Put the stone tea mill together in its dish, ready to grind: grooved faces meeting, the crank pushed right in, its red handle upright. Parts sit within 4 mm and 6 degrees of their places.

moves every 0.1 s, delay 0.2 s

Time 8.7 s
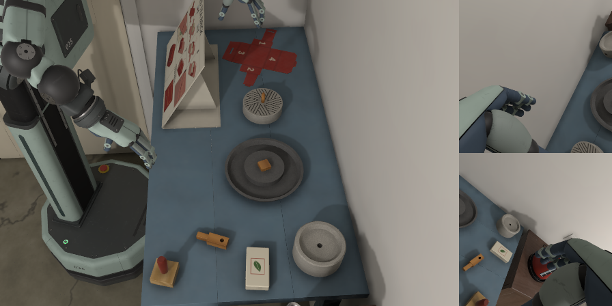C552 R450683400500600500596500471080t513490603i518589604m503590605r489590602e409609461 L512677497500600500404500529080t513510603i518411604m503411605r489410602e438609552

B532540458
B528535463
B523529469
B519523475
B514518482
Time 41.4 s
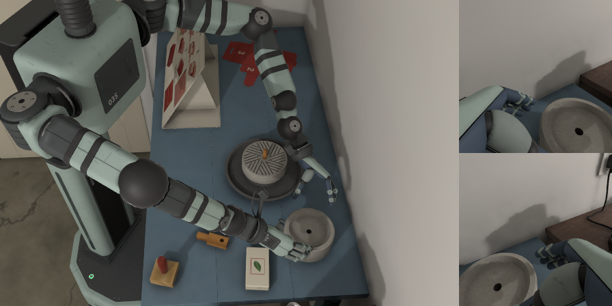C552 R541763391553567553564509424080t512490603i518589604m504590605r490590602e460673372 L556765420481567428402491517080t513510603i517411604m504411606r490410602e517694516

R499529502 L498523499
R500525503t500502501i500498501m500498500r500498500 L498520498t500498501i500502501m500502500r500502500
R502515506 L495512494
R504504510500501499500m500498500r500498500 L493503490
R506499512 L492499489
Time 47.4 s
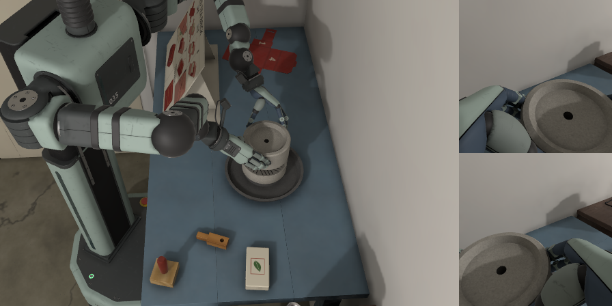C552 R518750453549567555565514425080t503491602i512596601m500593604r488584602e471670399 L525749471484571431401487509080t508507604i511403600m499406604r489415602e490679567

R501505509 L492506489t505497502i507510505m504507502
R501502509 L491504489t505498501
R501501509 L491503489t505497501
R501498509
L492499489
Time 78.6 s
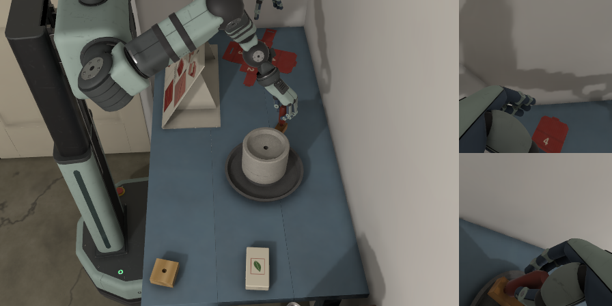C552 R540744484500600500583500444017t513524604i518553606m504555606r489547602e496644465 L530713559513595472424492435080t513511603i517411604m503410605r489410602e459649599

Rt500504499m500497499
R499500499i500498499
Rt500503499m500498499
R499501499t500502499i500499499
R499504499t500504499
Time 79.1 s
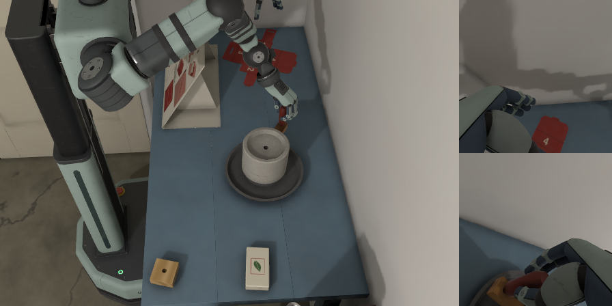C552 R540744484500600500583500444017t513524605i517553605m503554606r489547602e496644465 L530713559513595472424492435080t513511603i517411604m503410605r489410602e459649599

R499506499t500506499i499498500m500497499
R499506499t500508498i500497499
R499505499i500496499
hold
Rt500507498m500496499
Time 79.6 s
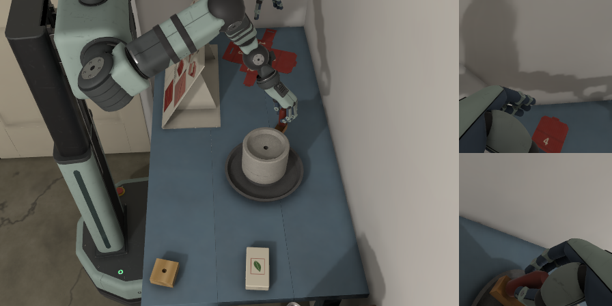C552 R540747484500600500583500445017t513524604i518553605m503554605r489547602e496646465 L530713559513595472424492435080t513511603i517411604m503410605r489410602e459649599

Rt500508498i500496499
hold
Rt500504499i500498499m500498499
R499499498t500499500i499500500m501500500
Ri500501500m500501500r500501500
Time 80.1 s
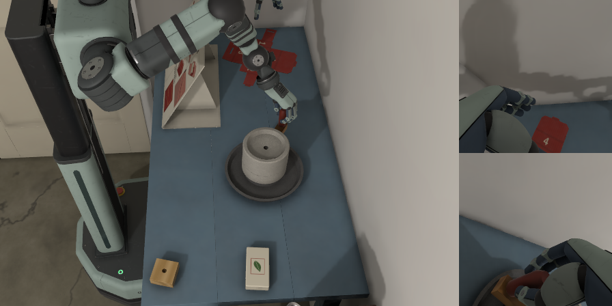C552 R540747484500600500583500445016t514525604i518553605m503554606r489547602e496646466 L530713559514595472424492435080t513511603i517411604m503410605r489410602e459649599

Rt500499500i500501500m500501500
R499494499i500502500m500501500r500502500
R499485499t500499500i500502500m500502500r500502500
R499478499t500495500i500505500m500505500r500506500
R498474499t500492500i500508500m500508499r500509500
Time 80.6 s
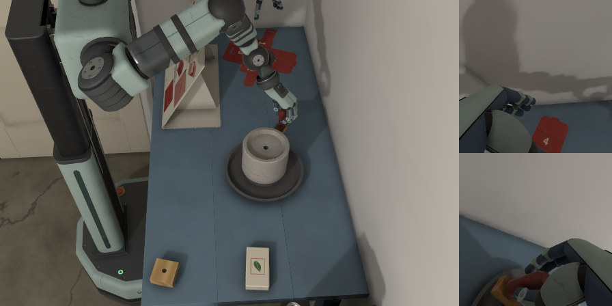C552 R540746484500600500583500444019t513523604i518554605m503556606r489548602e496646465 L530713559513595472424492435080t513511603i517411604m503410605r489410602e459649599

R492473498t499490500i500510500m500509499r500513500
R484473496m500507500r501511500
R475474495r500510500
R467473494
R467475494r500503500
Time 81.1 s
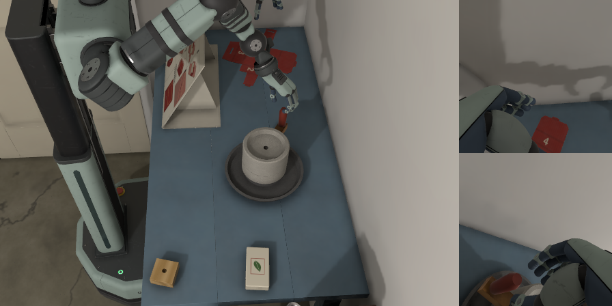C552 R536733483500600500583500445039t513513604i518565605m503565605r489562602e492635462 L530713559513595472424492435080t513511603i517411604m503410605r489410602e459649599

R474481495
R485489496
R494495498
R499499499
hold
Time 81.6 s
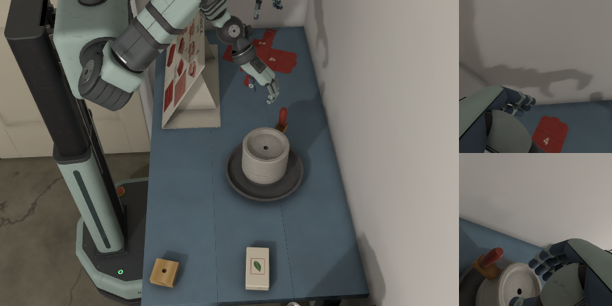C552 R522722481500600500583500444042t512512604i518566605m503567605r490567602e484624458 L530713559514595472424492435080t513511603i517411604m503410605r489410602e459649599

hold
hold
hold
hold
hold
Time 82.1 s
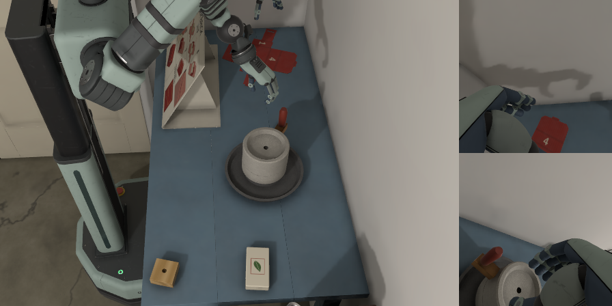C552 R522722481500600500583500444042t512512604i518566605m503567605r490567602e485624458 L530713559513595472424492435080t513511603i517411604m503410605r489410602e459649599

hold
hold
hold
hold
hold
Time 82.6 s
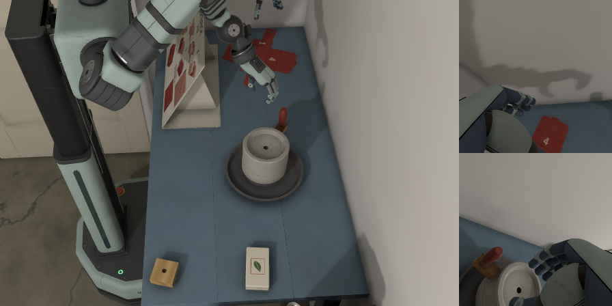C552 R522722481500600500583500444042t512512604i518566605m503567605r490567602e485624458 L530713559513595472424492435080t513511603i517411604m503410605r489410602e459649599

hold
hold
hold
hold
hold
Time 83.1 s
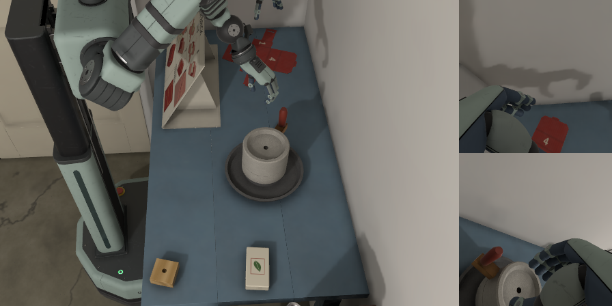C552 R522722481500600500583500444042t512512604i518566605m503567605r490567602e485624458 L530713559513595472424492435080t513511603i517411604m503410605r489410602e459649599

done
